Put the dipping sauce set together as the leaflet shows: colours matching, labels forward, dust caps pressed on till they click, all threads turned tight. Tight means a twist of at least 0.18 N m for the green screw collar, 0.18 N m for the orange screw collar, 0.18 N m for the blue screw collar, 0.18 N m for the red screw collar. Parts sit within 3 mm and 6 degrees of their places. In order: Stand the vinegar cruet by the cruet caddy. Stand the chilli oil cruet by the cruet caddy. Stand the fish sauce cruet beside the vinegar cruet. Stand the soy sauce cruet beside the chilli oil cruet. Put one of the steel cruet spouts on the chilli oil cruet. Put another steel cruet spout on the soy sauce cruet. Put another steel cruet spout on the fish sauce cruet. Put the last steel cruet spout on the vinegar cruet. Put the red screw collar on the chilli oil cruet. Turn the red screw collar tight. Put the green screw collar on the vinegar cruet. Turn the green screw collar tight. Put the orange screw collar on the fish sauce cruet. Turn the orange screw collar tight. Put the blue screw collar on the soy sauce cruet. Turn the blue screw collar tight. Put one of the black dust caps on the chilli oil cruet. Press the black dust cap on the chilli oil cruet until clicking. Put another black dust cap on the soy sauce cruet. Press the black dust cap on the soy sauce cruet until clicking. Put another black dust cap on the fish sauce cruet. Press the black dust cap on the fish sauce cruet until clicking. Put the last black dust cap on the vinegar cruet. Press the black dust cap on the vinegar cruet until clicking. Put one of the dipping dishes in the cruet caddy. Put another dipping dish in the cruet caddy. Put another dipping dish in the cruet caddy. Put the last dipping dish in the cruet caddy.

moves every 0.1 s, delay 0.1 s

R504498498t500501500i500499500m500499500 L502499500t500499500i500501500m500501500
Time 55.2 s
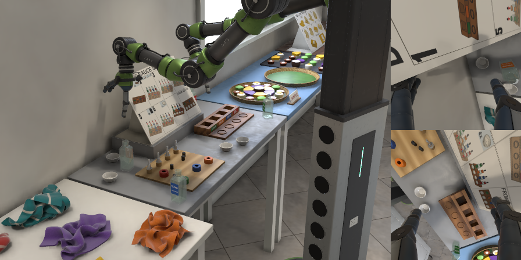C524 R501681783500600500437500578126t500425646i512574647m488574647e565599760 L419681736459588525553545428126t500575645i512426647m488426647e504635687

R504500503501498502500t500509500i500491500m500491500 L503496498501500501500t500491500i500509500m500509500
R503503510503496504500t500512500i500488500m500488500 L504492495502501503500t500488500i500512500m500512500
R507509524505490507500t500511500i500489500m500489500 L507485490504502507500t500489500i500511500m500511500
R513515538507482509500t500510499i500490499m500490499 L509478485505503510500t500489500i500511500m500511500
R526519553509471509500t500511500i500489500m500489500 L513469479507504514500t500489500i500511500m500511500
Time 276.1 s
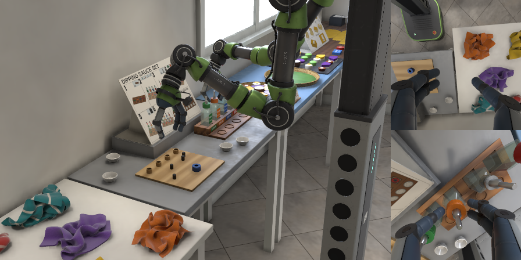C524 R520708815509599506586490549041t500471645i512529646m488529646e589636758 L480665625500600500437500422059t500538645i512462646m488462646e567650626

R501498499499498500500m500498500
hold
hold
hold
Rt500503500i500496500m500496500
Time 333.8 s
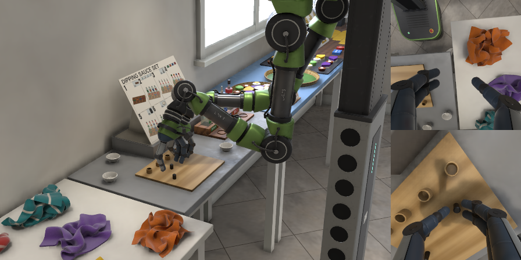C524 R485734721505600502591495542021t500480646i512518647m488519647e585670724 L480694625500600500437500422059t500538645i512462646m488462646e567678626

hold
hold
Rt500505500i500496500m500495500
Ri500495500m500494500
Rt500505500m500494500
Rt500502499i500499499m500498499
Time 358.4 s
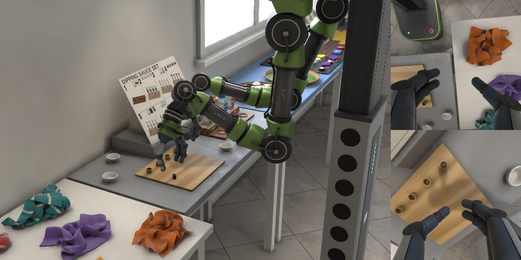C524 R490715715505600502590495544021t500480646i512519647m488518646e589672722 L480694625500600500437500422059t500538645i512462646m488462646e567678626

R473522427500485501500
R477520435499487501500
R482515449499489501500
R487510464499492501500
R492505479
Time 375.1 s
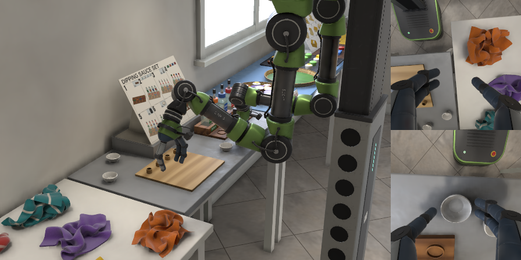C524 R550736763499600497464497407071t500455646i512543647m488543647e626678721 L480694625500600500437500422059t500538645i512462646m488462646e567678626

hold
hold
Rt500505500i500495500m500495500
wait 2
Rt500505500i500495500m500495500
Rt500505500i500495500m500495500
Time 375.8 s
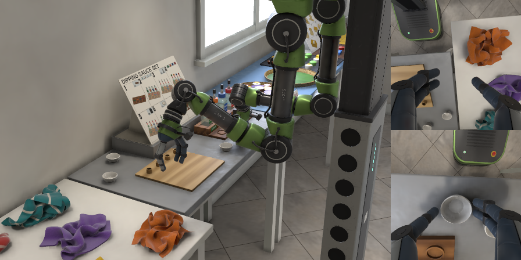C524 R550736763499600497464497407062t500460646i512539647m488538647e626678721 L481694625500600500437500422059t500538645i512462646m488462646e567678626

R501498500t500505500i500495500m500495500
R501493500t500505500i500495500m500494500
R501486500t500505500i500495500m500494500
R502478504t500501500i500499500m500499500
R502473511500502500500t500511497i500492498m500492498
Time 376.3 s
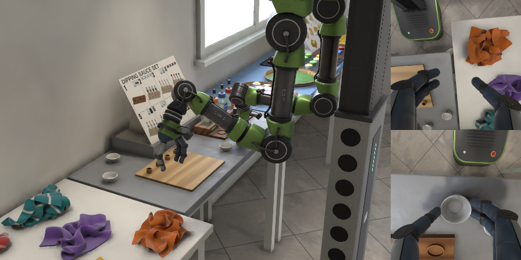C524 R550734763499600497464497407052t500465646i512534647m488533647e627678721 L480694625500600500437500422059t500538645i512462646m488462646e567678626

R504476527500505500500t500522494i500484496m500484496
R505483544500508500500t500529490i500478494m500478494
R507489563500512500500t500527491
R508490576500514500500t500527491i500477494m500477494
R510490583500515500500
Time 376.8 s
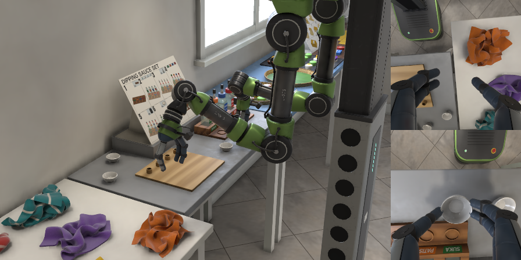C524 R551726775498600496457496410048t500468645i512533647m488532647e621678723 L481694625500600500437500422059t500538645i512462646m488462646e567678626

R511490586501516500500t500526492
R511490586501516500500
R511490586501516500500
R510490584501516500500
R510491581501515500500
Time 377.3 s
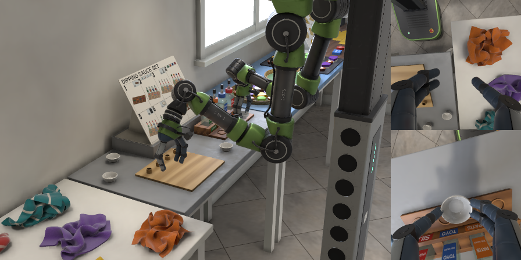C524 R554722810497600496438495422048t500468645i512533647m488532647e606675739 L481693625500600500437500422059t500538645i512462646m488462646e567678626

R509495569501513499500
R507500556501510500500
R504507535501507500500
R502512518
R501510506
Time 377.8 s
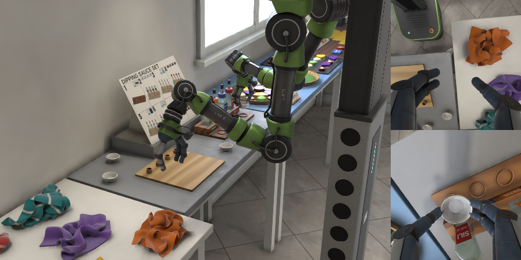C524 R556722839497600497425496434048t500468645i512533647m488532647e596666759 L481693625500600500437500422059t500538645i512462646m488462646e567678626

hold
hold
hold
hold
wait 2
R501508500
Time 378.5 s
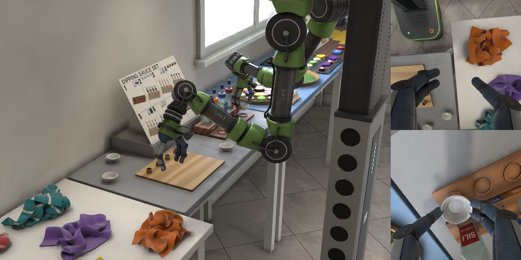C524 R556724840497600497424496435048t500468645i512533647m488532647e596666760 L481693625500600500437500422059t500538645i512462646m488462646e567678626

R502517501
R502521501
R501518500
R500514500
R500511499
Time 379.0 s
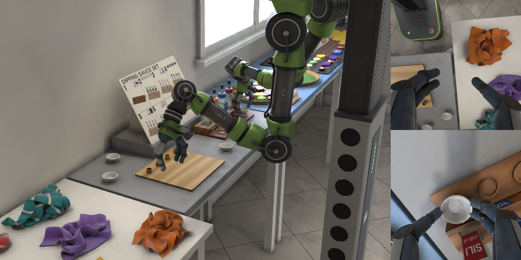C524 R557731840497600497424496435048t500468645i512533647m488532647e596666760 L481693625500600500437500422059t500538645i512462646m488462646e567678626

R500507499
R501503499
hold
hold
Rt500513497i500488498m500488498
Rt500499500i500499500m500499500
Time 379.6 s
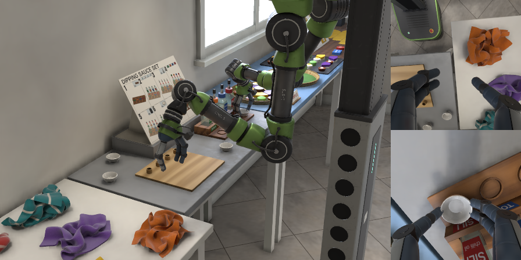C524 R557733840497600497424496435048t500468645i512533647m488532647e595666761 L481693625500600500437500422059t500538645i512462646m488462646e567678626

Rt500499500i500501500m500501500
R500499500t500498500i500503500m500503500
R501493500t500497500i500504500m500504500
R500485499t500493500i500508500m500509500
R500474497t500491501i500508500
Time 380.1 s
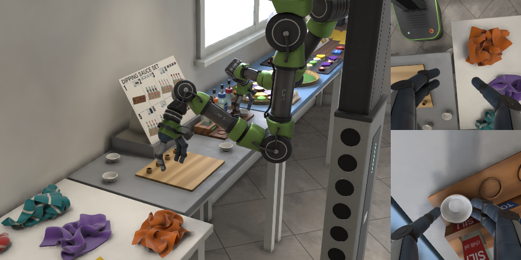C524 R557732840497600497424496435055t500464645i512537647m488536647e595666761 L481693625500600500437500422059t500538645i512462646m488462646e567678626

R499469492500499500500i500505500
R495474480500495500500
R490485464500491500500t500499500
R484496445500486499500
R479501431500482499500
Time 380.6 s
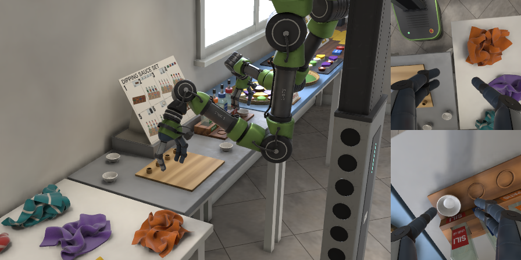C524 R554723831497600498430496429070t500456646i512543647m488543647e598670753 L481693625500600500437500422059t500538645i512462646m488462646e567678626

R477503421500479500500
R476503416500478500500
R475504415499477500500
R475504414499477500500
R475505415499477500500
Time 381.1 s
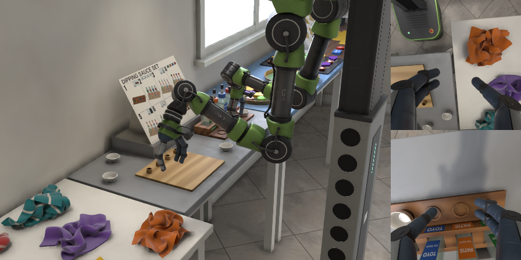C524 R544725797499600498455497411069t500456645i512543647m488543647e608676733 L481693625500600500437500422059t500538645i512462646m488462646e567678626

R475505415499478500500
R475504415499478500500
R475504417499478501500
R478504424499480501500
R481504435499483501500
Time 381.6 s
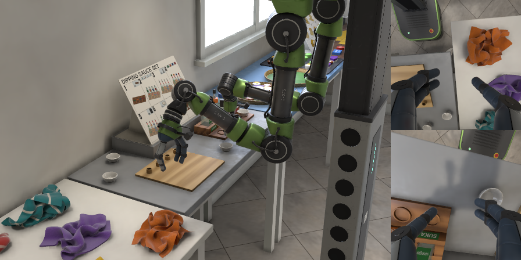C524 R536726765500600498482498402069t500456645i512543647m488543647e615678725 L480694625500600500437500422059t500538645i512462646m488462646e567678626

R486502451499487500500
R490501467499491500500
R495501482
hold
hold
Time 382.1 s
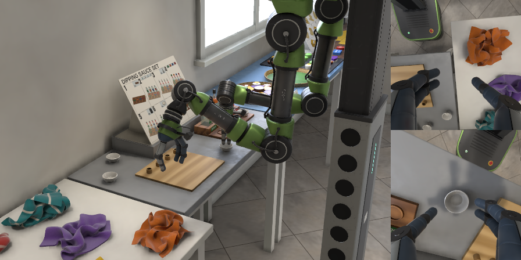C524 R531727748501600497498497400069t500456645i512543647m488543647e616678723 L480694625500600500437500422059t500538645i512462646m488462646e567678626

hold
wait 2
R501503500
R502508500499500501500
R502515500
R502520500
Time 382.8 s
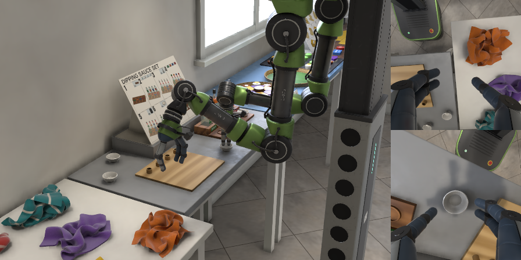C524 R531729748500600496498496400069t500456645i512543647m488543647e616678723 L480694625500600500437500422059t500538645i512462646m488462646e567678626

R502520500
R501517500
hold
R501505500
hold
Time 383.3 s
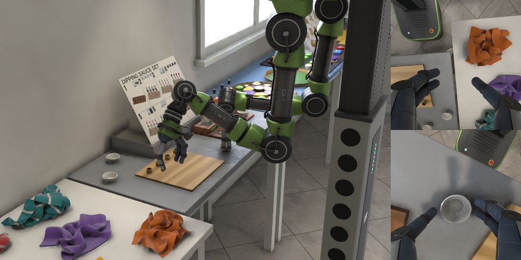C524 R531736748500600496498496400069t500456645i512543647m488543647e617678723 L480694625500600500437500422059t500538645i512462646m488462646e567678626

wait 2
Rt500504500i500496500m500496500
Rt500505500i500495500m500495500
Rt500505500
Rt500505500i500495500m500495500
Rt500505500i500495500m500495500
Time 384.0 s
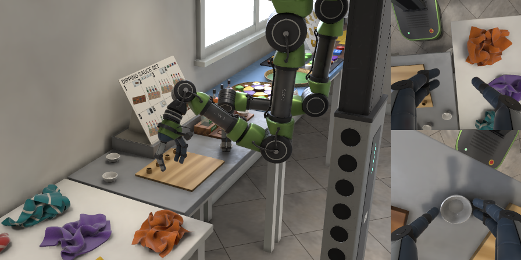C524 R531736748500600496498496400062t500460645i512539647m488539647e617678723 L480694625500600500437500422059t500538645i512462646m488462646e567678626

R501498499t500505500i500495500m500495500
R501493499t500505500i500495500m500495500
R501486500t500505500i500495500m500495500
R502478504t500499500i500500499m500498500
R503473511500499500500t500510498i500492499m500492499
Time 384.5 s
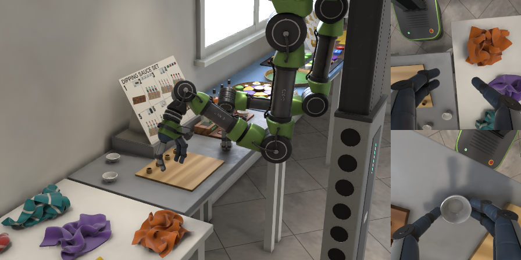C524 R531734748500600496498496400051t500465646i512534647m488533647e617678723 L480694625500600500437500422059t500538645i512462646m488462646e567678626

R507476527t500521494i500485496m500485496
R511482544t500529490i500478495m500479494
R516488562500498500500t500527491m500479494
R519491574t500527491i500477494m500477494
R520491581501498500500t500526492
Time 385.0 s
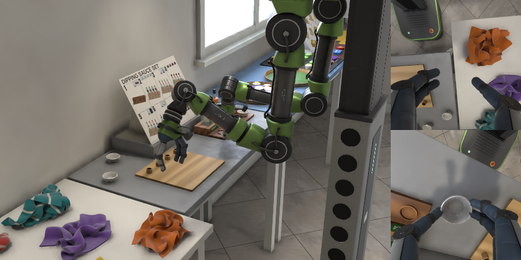C524 R534726763500600495500495400047t500468644i512533646m488532647e617678725 L480694625500600500437500422059t500538645i512462646m488462646e567678626

R521491583501498500500
R521490584501498500500
R521491584501498500500
R521490583502498500500
R520492579502498500500
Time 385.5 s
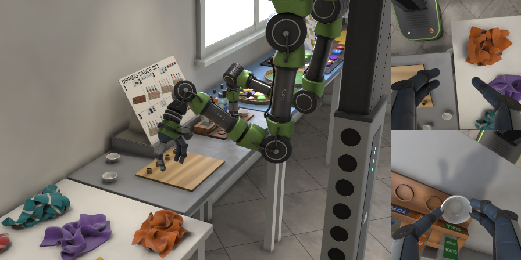C524 R541722794500600495502495400047t500468644i512533646m488532647e612677731 L480694625500600500437500422059t500538645i512462646m488462646e567678626

R517495568501498500500
R514501554
R509507534
R505512518
R502510506
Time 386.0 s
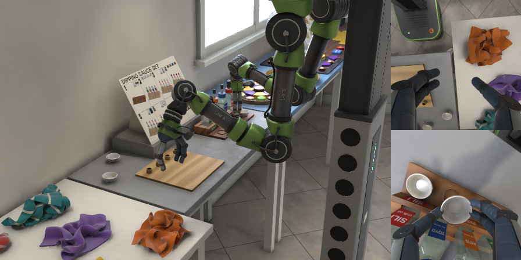C524 R547722821500600495504495400047t500468644i512533646m488532647e605674742 L481693625500600500437500422059t500538645i512462646m488462646e567678626

hold
R501501500
hold
hold
hold
hold
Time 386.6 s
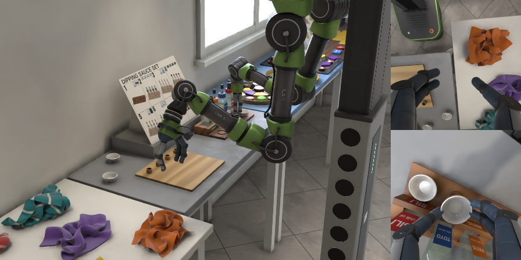C524 R547725823500600496504496400047t500468644i512533646m488532647e605674743 L481693625500600500437500422059t500538645i512462646m488462646e567678626

R500508499
R500516499
R500520499
R500517500
R500514500
R500512499
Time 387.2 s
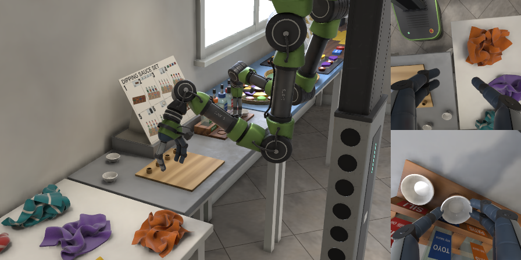C524 R547730823500600496504496400047t500468644i512533646m488532647e605674743 L481693625500600500437500422059t500538645i512462646m488462646e567678626

hold
R501503499
hold
hold
hold
Rt500520495i500482496m500482496 L495502497500499500500t500504500i500496500m500496500
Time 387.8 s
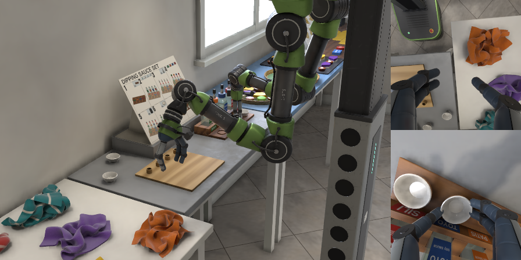C524 R547733823500600496504496400047t500468644i512533646m488532647e605674743 L481693625500600500437500422059t500538645i512462646m488462646e567678626

R500500500500499500500t500507499i500494499m500494499 L488505493500498500500t500506500i500495500m500495500
Rt500499500i500501500m500501500 L475511486500496500500
R500499500t500498500i500502500m500502500 L463517480501494500500
R500494499t500497500i500503500m500503500 L448523473501491500500
R501487499t500496500i500504500m500504500 L438528467501489500500i500499500
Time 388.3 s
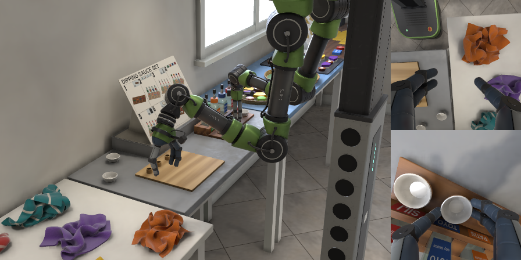C524 R547733823500600496505496400052t500466645i512535646m488534647e605674743 L472698620501600500441501419069t500544645i512458646m488458646e558678627

R502474498501501500500t500490500i500509500m500510500 L432530463501488500500
R505464496501502501500i500507500m500508500 L429532461501488500500
R515459488501505500500t500494501i500504500m500505500 L429532461501488500500
R527458479501509500500i500501500 L430531463501488500500
R539457469501514500500 L437527466501489501500
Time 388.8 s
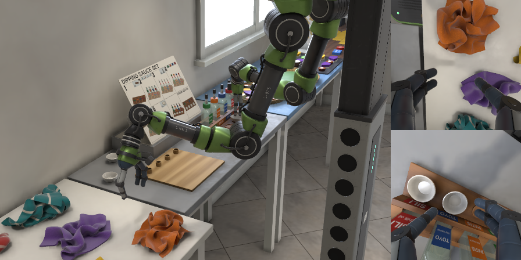C524 R549722821500600497502497400070t500456645i512543646m488543647e608675740 L444711605502600502456503410070t500544645i512457646m488458646e532671623

R547454463501517500500 L446523471500490501500
R552453460501518500500 L460517478500492501500
R552453460501518499500 L473511485
R547458464501516499500 L486505492
R540465469500514499500 L494502497
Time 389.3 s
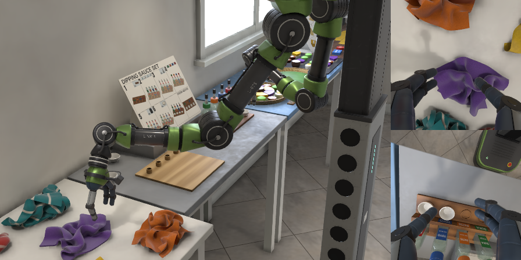C524 R566705808499600500481499402070t500456646i512543646m488543647e617678729 L426719594502600504466504406070t500544645i512457646m488458646e516662619

R529475478500510499500 L499500500
R520483486500507499500
R511491492
hold
hold
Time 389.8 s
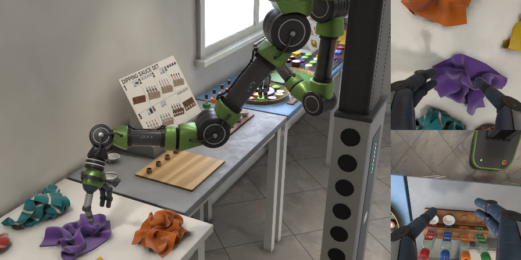C524 R578694799499600501467501405070t500456646i512543646m488543647e622678724 L424720594502600503467504406070t500544645i512457646m488458646e515661619

hold
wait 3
R502500501 L501498501
hold
hold
R501500501
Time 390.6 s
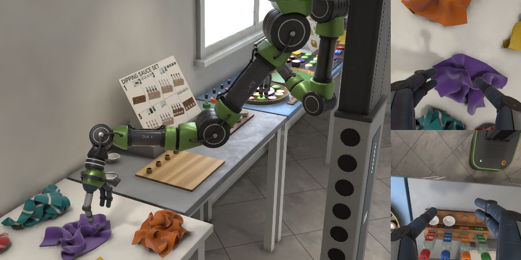C524 R578694799500600501467501406070t500456646i512543646m488543647e622678724 L424720594502600503467504406070t500544645i512457646m488458646e515661619

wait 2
B501498496
B503493483
B506486466
B508479450
B510474439
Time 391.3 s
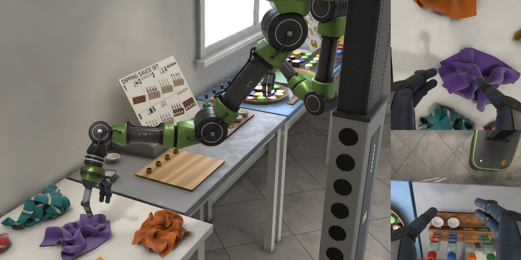C524 R587693804500600501461501408070t500456646i512543646m488543647e628678728 L420720610502600504460504408070t500544645i512457646m488458646e512661633

B511472433
B511472433
B509475438
B507479450
B505486466
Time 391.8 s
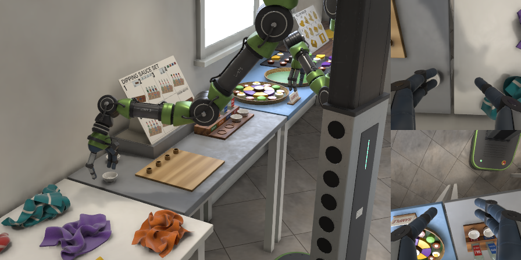C524 R624694823500600500441500419070t500456646i512543646m488543647e645678737 L416719671502600502441503420070t500544645i512457646m488458646e511661671

B503494484
hold
hold
hold
hold
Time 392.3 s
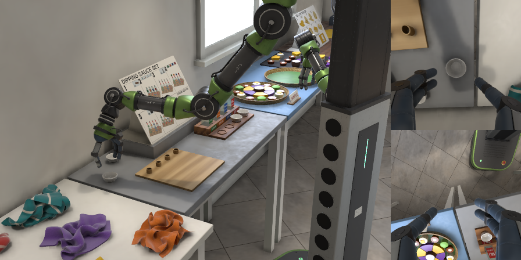C524 R631694824500600501438501422070t500456646i512543646m488543647e647678738 L417720682503600503437504422070t500544645i512457646m488458646e511661675

hold
hold
hold
hold
hold
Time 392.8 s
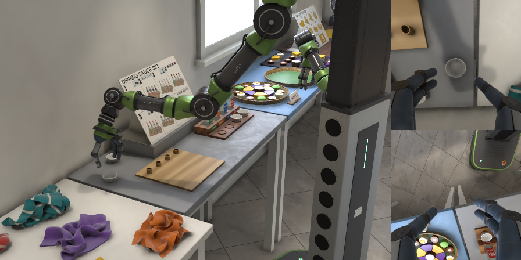C524 R631694824500600501438501422070t500456646i512543646m488543647e647678738 L417719682502600503437504422070t500544645i512457646m488458646e511661675

L501507500
L501514501
L501520501
L500520500
L501514499
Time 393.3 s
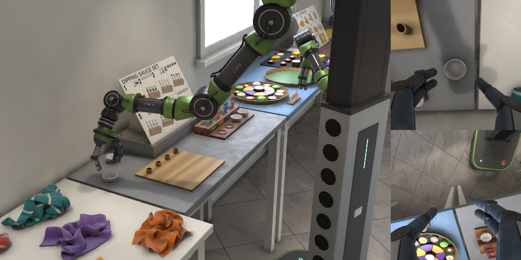C524 R630694824500600501438501422070t500456646i512543646m488543647e647678738 L416724682503600503437504422070t500544645i512457646m488458646e510660676

L501507499
hold
hold
hold
L503503501500500501500
L504508501
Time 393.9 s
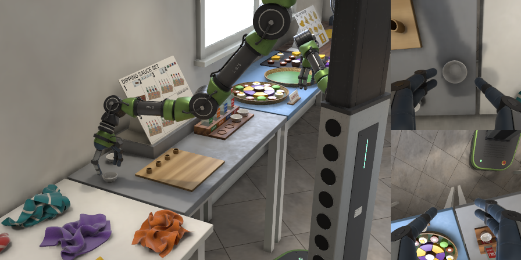C524 R630694824500600501438501422070t500456646i512543646m488543647e647678738 L416727682503600503437504422070t500544645i512457646m488458646e510660675

L504516501
L502520501
L501520501
L501516500
L501510500
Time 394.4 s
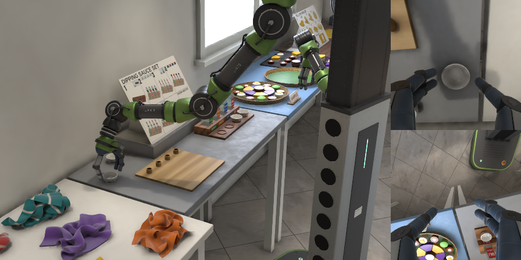C524 R630694824500600501438501422070t500456646i512543646m488543647e647678738 L417734682502600503437503422070t500544645i512457646m488458646e509660676

hold
hold
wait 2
Lt500495500i500505500m500505500
hold
Lt500495500i500505500m500505500
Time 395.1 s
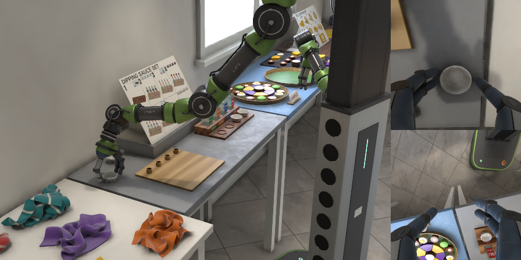C524 R630694824500600501438501422070t500456646i512543646m488543647e647678738 L417736682502600503437503422066t500542645i512459646m488459646e509659676

Lt500495500i500505500m500505500
Lt500495500i500505500m500505500
L501498499t500495500i500505500m500505500
L501492499t500495500i500505500m500505500
L502485500t500499500i500505500m500501500
